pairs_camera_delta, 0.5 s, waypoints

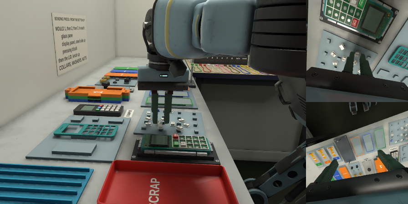R 132 -344 850, -2 95 30, -15 30 -94, 110. L 19 38 577, -3 95 30, -100 0 -9, 17. Base. Camera 250, 2 -95 -31

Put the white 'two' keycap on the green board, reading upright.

R: position x=+0 y=+0 z=+0 | L: position x=-1 y=+10 z=+2 | base forward=+0 left=+0 turn_left=+0.0
